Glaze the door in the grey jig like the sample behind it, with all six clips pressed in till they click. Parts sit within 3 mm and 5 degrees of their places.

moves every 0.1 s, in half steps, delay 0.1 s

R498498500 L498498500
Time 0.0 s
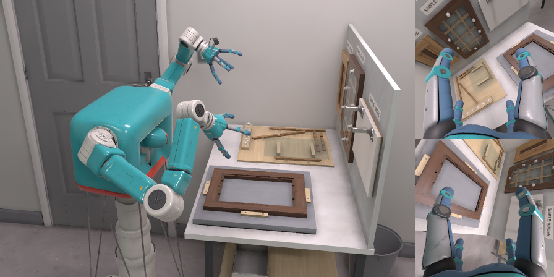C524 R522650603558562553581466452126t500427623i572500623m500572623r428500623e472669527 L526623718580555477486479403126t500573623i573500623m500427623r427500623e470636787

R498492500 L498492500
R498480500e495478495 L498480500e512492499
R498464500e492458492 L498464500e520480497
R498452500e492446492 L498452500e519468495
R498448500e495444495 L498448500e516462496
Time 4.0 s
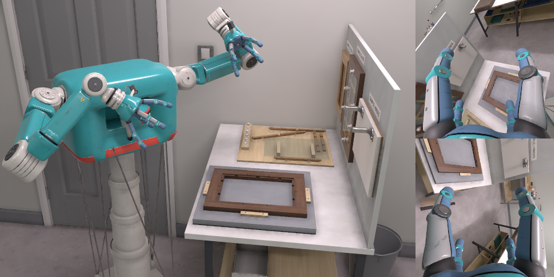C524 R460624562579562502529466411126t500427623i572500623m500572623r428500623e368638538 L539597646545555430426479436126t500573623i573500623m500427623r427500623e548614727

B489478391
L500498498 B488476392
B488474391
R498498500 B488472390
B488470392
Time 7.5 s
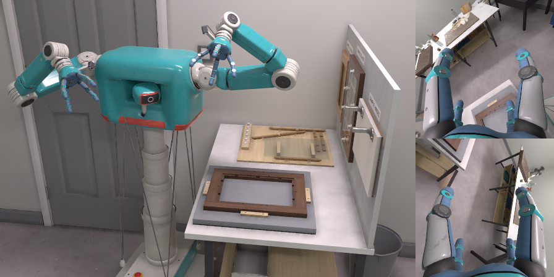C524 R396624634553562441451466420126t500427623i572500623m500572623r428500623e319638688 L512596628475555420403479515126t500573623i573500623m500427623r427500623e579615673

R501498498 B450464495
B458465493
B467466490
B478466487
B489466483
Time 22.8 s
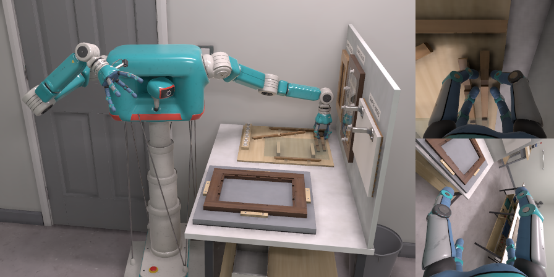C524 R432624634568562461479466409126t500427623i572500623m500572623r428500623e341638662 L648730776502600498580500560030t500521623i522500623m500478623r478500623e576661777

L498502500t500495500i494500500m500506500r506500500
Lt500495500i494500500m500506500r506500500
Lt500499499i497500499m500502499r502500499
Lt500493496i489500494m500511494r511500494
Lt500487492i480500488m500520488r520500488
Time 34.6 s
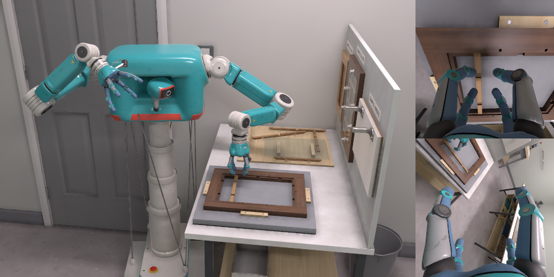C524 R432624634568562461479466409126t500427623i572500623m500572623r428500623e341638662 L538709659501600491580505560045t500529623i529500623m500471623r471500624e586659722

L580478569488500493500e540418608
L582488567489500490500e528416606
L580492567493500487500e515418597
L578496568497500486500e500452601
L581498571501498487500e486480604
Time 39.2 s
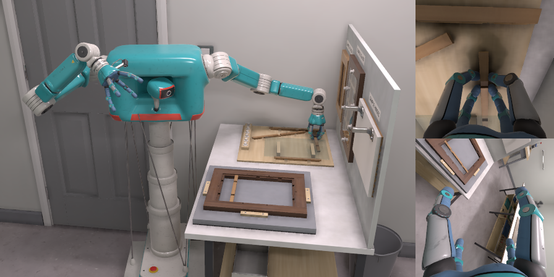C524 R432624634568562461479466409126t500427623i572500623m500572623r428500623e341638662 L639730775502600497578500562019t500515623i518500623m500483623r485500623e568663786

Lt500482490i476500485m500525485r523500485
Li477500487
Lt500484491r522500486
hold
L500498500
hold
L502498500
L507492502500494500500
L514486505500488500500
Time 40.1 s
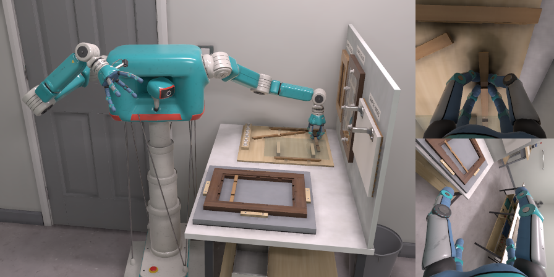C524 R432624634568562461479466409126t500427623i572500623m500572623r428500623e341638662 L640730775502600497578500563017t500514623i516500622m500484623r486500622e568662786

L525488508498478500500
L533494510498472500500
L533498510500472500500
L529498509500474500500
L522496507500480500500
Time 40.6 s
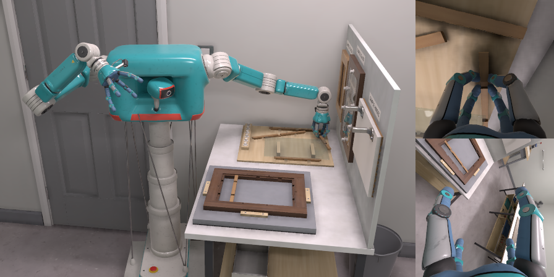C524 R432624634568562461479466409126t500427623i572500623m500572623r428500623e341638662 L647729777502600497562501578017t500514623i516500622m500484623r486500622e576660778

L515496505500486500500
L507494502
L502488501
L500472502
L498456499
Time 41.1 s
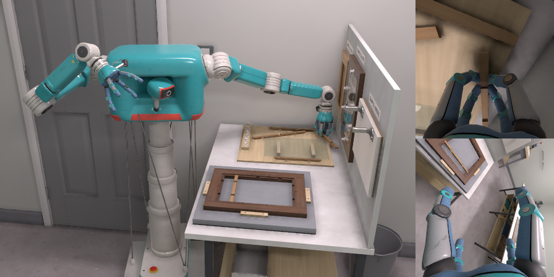C524 R432624634568562461479466409126t500427623i572500623m500572623r428500623e341638662 L650727778502600497555502583017t500514623i516500622m500484623r486500622e578657776

L491436490501500496500
L485422479504502491500
L476432460505504485500
L466450442506504480500
L459466432506504474500e448524539
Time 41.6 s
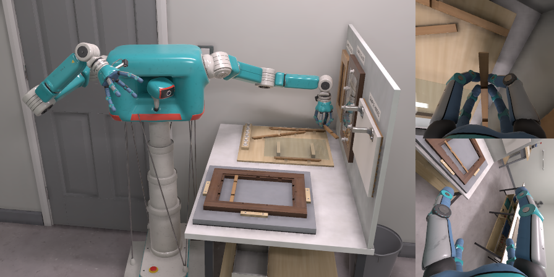C524 R432624634568562461479466409126t500427623i572500623m500572623r428500623e341638662 L646710771511599499557494582016t500514623i516500622m500484623r486500622e568656790

L456476426505506468500e447534529
L454484421504506464500m501524486
L453490417504506464500m501524486
L450494411503506468500m501524486
L447498408500508475500m501524486
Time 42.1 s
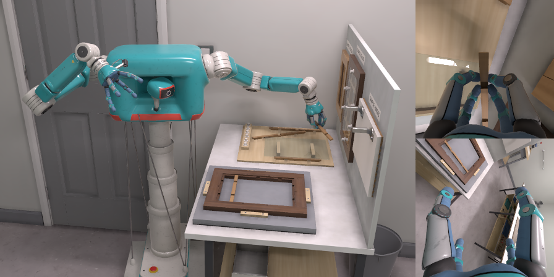C524 R432624634568562461479466409126t500427623i572500623m500572623r428500623e341638662 L634705751540592503555473579016t500514623i516500622m500484623r486500622e556665795

L447498406499510486500m501524486e494534477
L449498407498508499500m502524486
L448498405498508507500m502524486
L448498405498510509500m502524486
L447498408498510509500m502524486
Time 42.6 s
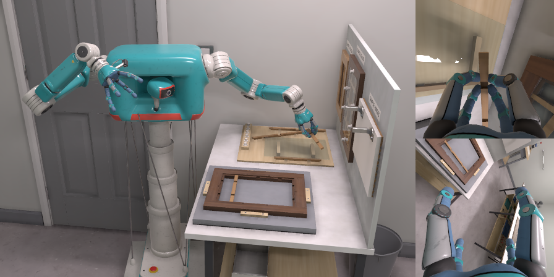C524 R432624634568562461479466409126t500427623i572500623m500572623r428500623e341638662 L620705725545589499559471575016t500514623i516500622m500484623r486500622e560672786

L447498408498508509500m502524486e529526442
L449498407498508509500m502524486e527528434
L449498407498510509500m502524486
L449498407498510509500m502524486e536508434
L449498407498508509500m502524486e553482438
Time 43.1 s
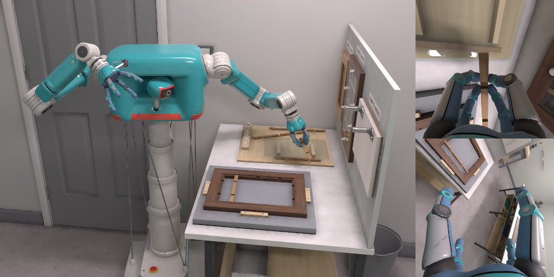C524 R432624634568562461478466409126t500427623i572500623m500572623r428500623e341638662 L605705699538592494568477570016t500514623i516500622m500484623r486500622e568677768

L449498407499508513500m502524486e563462436
L449498407500508518500m502524486e562454425
L449500407502508524500m502524486e556452417
L451502407505508528500m502524486e550452408
L451504407507506527500m502524486e533464399
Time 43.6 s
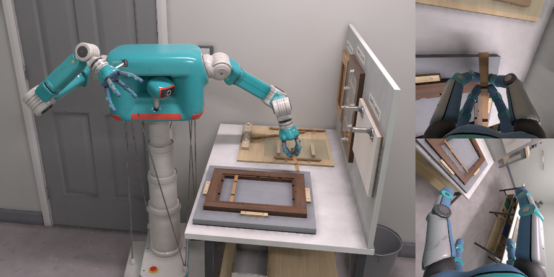C524 R432624634568562461478466409126t500427623i572500623m500572623r428500623e341638662 L590706674522597493576488564016t500514623i516500622m500484623r486500622e584665746

L451508409508506527500m502524486e516478397
L452518413508506523500m502524486e499500402
L456530418506504517500m502524485
L464538435503504512500m502524485
L479540462501504506500m502524485
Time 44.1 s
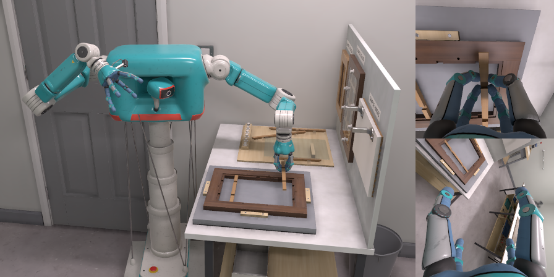C524 R432624634568562461478466409126t500427623i572500623m500572623r428500623e341638662 L577711650502600500580499560016t500514623i516500622m500484623r486500622e583666721

L488536484m502524486
L497522497m502524486
L500508500m502524485
L500502502t501484491m502524485
L500500502t501484491m503524485
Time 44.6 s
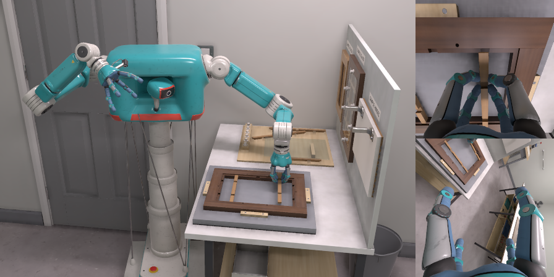C524 R432624634568562461479466409126t500427623i572500623m500572623r428500623e341638662 L574718646500600500581500559016t500514623i516500622m500484623r486500622e581669719

Lt501484491m503524485
Lt501484491m503524485
Lt501484491m503524485
Lt501484491m503524485
Lt501484491i478500488m503524485
Lt501484491m503524485
L500500502498500500500t501484491m503524485
L501504504492502502500t501484491m503524485
L501508506492502502500t501484491m503524485
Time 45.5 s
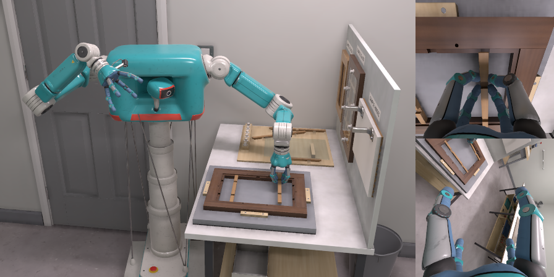C524 R432624634568562461479466409126t500427623i572500623m500572623r428500623e341638662 L575719646500600499581501559016t500514623i516500622m500484623r486500622e581669721

L501510504496502501500t501484491m503524485
L500508500t501484491m503524485
Lt501484491m503524485
Lt501484491m503524485
L500498502t501484491m503524485
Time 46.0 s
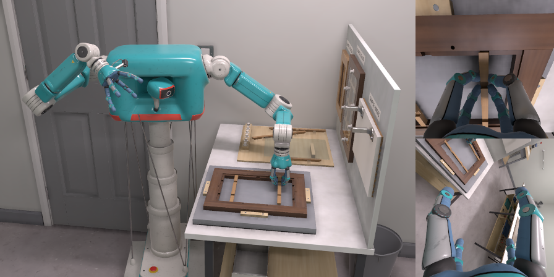C524 R432624634568562461479466409126t500427623i572500623m500572623r428500623e341638662 L575721646499600496582503558016t500514623i516500622m500484623r486500622e581670722

Lt501484491m503524485
Lt501484491m503524485
Lt501484491m503524485
L500498502t501484491m503524485
L502502500t501484491m503524485
L502504500t501484491m503524485
L500506500t501484491m503524485
L500506502t501484491m503524485
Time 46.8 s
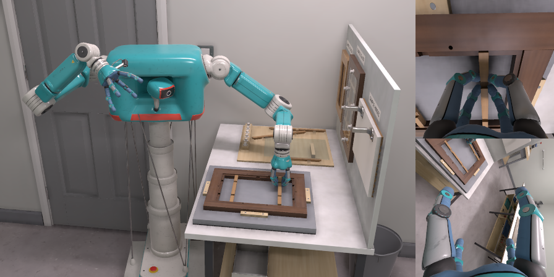C524 R432624634568562461479466409126t500427623i572500623m500572623r428500623e341638662 L575722646499600496582503558016t500514623i516500622m500484623r486500622e580670721

L500508502t501484491m503524485r521500487
L499508502t501484491i477500487m503524485
L499508502t501484491m504524485
L499506502t501484491m504524486
L500508502t501484491m504523486
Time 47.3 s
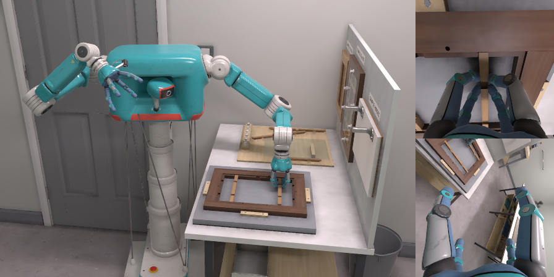C524 R432624634568562461478466409126t500427623i572500623m500572623r428500623e341638662 L575724646499600495582503558016t500514623i516500622m500484622r486500622e580671722

Lt501484491m504523486
L500498500500500500500t501484491m504523486
Lt501484491m504523486
Lt501484491m504523486
Lt501484491m504523486
Lt501484491m504523486
Lt501484491m504523486
L500498502t501484491m504523486
L499496506502500500500t501484491m504523486
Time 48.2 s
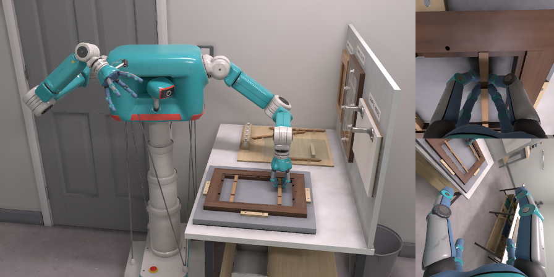C524 R432624634568562461479466409126t500427623i572500623m500572623r428500623e341638662 L575724646499600495582503558016t500514623i516500623m500484622r486500622e580671722

L498494509t501484491i477501486m504523486r521501488
L499494506t501484491i477501486m504523486r521501488
L501498506t501484491m504523486r521501488
Lt501484491i477501487m504523486r521501487
L501500504t501484491m504523486r521501487
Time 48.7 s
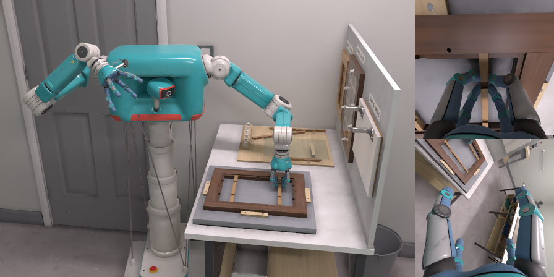C524 R432624634568562461479466409126t500427623i572500623m500572623r428500623e341638662 L575724647499600496582503558016t500514623i516500622m500484622r485500622e580670722

L500502502t501484491m504523486r521501487
L500502502t501484491i477501487m504523486r521501487
L500502502t501484491i477501487m504523486r521501487
Lt501484491i477501487m504523486r521501487
Lt501484491i477501487m504523486r521501487
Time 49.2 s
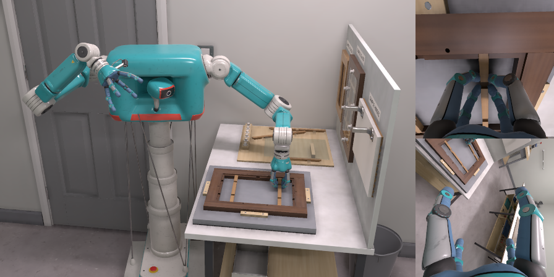C524 R432624634568562461479466409126t500427623i572500623m500572623r428500623e341638662 L575725647500600496582502558016t500514623i516500622m500484622r485500622e580671722

Lt501484491i477501487m504523486r521501487
Lt501484491i477501487m504523486r521501487
Lt501484491i477501487m504523486r521501487
Lt501487493i481501490m502519489r517501490
Lt500495498i493500497m501508497r507500497
Lt500501500i501500500m500499500r499500500
Lt500502500i502500500m500498500r498500500
Lt500503500i503500500m500497500r497500500
Lt500504500i504500500m500497500r497500500
Lt500507500i506500500m500494500r493500500
Lt500507500i506500500m500494500r493500500
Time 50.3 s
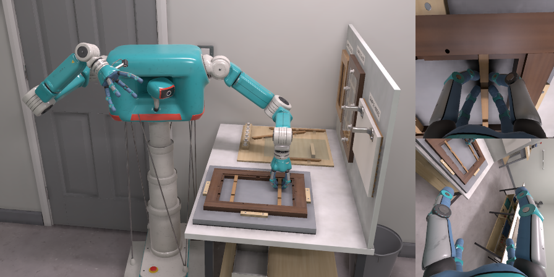C524 R432624634568562461479466409126t500427623i572500623m500572623r428500623e341638662 L575725647500600496582502558027t500520623i521500623m500479623r481500623e580671722

Lt500504500i503500500m500497500r495500500
Lr498500500
Li499500500
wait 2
L499470502500498500500t500506500i506500500m500494500r494500500
L501444506498496500500i506500500
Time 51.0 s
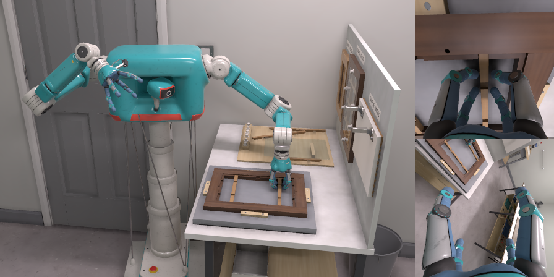C524 R432624634568562461479466409126t500427623i572500623m500572623r428500623e341638662 L575723647499600496581503558036t500525623i525500623m500476623r475500623e581670722

L507428527493488498500r495500500
L513428553488480493500
L516442574485474489500
L516464583483472488500e506488603
L518478584482472486500e495496606
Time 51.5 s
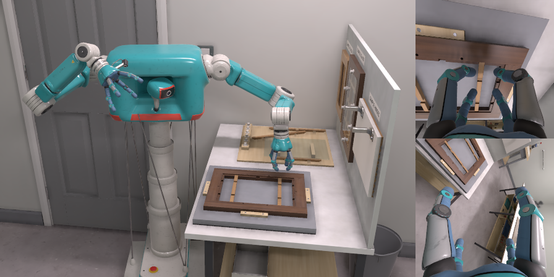C524 R432624634568562461479466409126t500427623i572500623m500572623r428500623e341638662 L579707661508599485569505572046t500530623i530500623m500470623r470500623e586664741

L518486582485472487500e485498602
L518490582487470489500e478500598
L518494582487468491500
L516496583490466494500
L516496583495464495500
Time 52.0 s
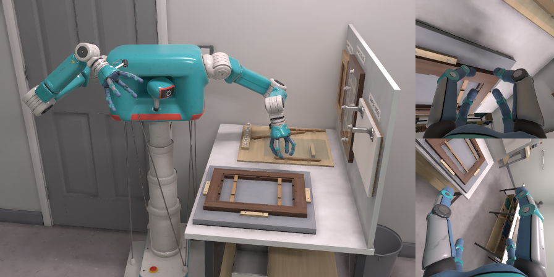C524 R432624634568562461479466409126t500427623i572500623m500572623r428500623e341638662 L584705681521595478549509587046t500530623i530500623m500470623r470500623e581664763

L517498580498464499500
L517498578500464502500
L516498576501466506500
L514498575501466506500
L514498575501464504500
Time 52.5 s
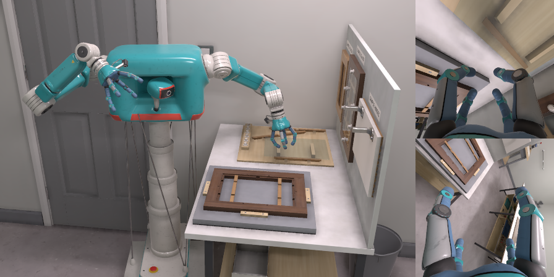C524 R432624634568562461479466409126t500427623i572500623m500572623r428500623e341638662 L589705705526596486514511598046t500530623i530500623m500470623r470500623e569663785

L514496575500464502500
L514496575500464502500
L512498575500464500500
L512498575500464500500
L512498575500464498500e445500538
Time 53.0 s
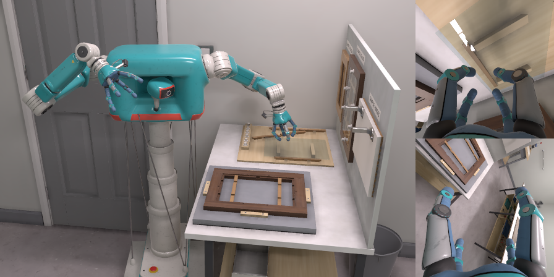C524 R432624634568562461479466409126t500427623i572500623m500572623r428500623e341638662 L592705724527596494483511598046t500530623i530500623m500470623r470500623e559661795

L512498577500464498500e443500536
L510496578500464498500e439512527
L511496580498466500500e436522517
L511498582499466504500e445512517
L511500582498466509500e456504515
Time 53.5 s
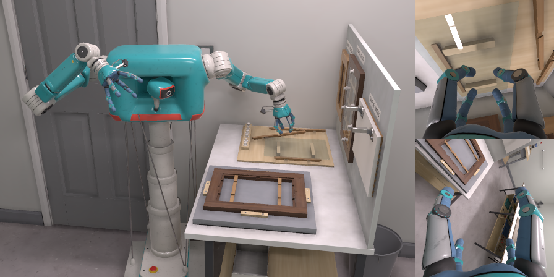C524 R432624634568562461479466409126t500427623i572500623m500572623r428500623e341638662 L596705748527596503449511585046t500530623i530500623m500470623r470500623e540664805

L511500582497466511500e460514505
L511502582495468514500e467512502
L511506582495468515500
L512514584494470518500
L512522585492472518500
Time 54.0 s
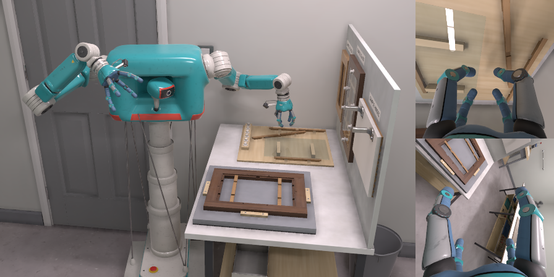C524 R432624634568562461478466409126t500427623i572500623m500572623r428500623e341638662 L599707768514599505427507568046t500530623i530500623m500470623r470500623e533665806

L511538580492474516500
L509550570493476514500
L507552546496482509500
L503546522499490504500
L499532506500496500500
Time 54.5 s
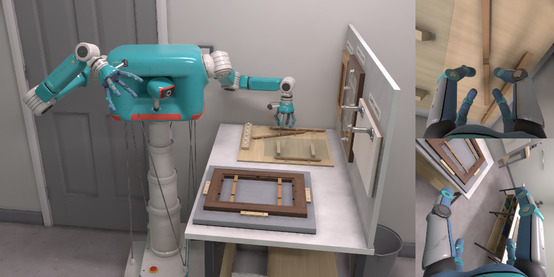C524 R432624634568562461479466409126t500427623i572500623m500572623r428500623e341638662 L601720786500600500413500550046t500530623i530500623m500470623r470500623e531666806

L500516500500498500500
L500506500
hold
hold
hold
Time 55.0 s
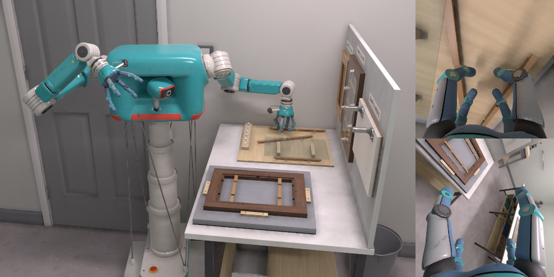C524 R432624634568562461479466409126t500427623i572500623m500572623r428500623e341638662 L601723786500600500413500549046t500530623i530500623m500470623r470500623e531667805

hold
L502480493493502496500
L504466483486502491500
L510470467480504493500
L515486453478504495500
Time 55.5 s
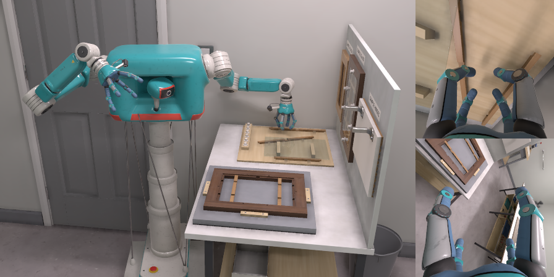C524 R432624634568562461478466409126t500427623i572500623m500572623r428500623e341638662 L602718782504599491414508550046t500530623i530500623m500470623r470500623e530667806

L517506453485504497500e514524480
L513518462492502502500
L506518480
L501512494
L500506500
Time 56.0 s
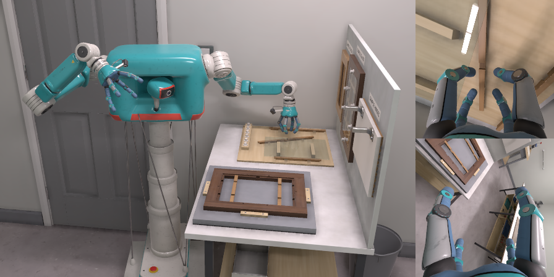C524 R432624634568562461479466409126t500427623i572500623m500572623r428500623e341638662 L605721773504599483415512551046t500530623i530500623m500470623r470500623e533671802

hold
hold
hold
hold
L500502502489502497500t500495500i492500500m500505500r505500500
L500510502478504493500i490500500
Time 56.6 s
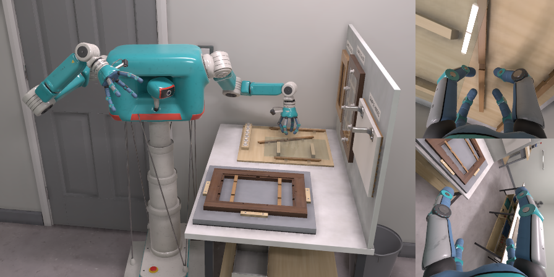C524 R432624634568562461479466409126t500427623i572500623m500572623r428500623e341638662 L605722773505598480415514551045t500529623i529500623m500471623r471500623e532671802

L500520500474504494500t500495500i495500500
L501526496479504497500t500495500i495500500m500505500r505500500
L502528491487502499500t500495500m500505500r505500500
L504526491t500499500i499500500m500501500r501500500
L501514496t500495498i492500497m500508497r508500497
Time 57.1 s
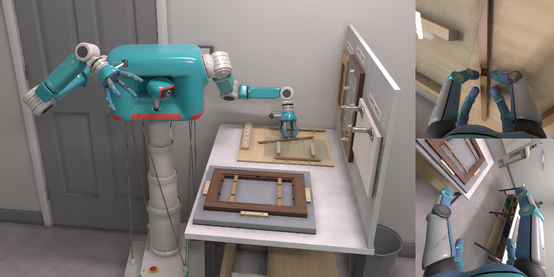C524 R432624634568562461479466409126t500427623i572500623m500572623r428500623e341638662 L606729772507594465417525550030t500521623i521500623m500478623r478500623e530675799

L499504502t500499500i499500500m500502500r502500500
L498502509t500495498i493500497m500508497r507500497
L497498515t500493497i491500496m500510496r509500496
L496498519t500502501i502500501m500499501r498500501
L496498517i506500503
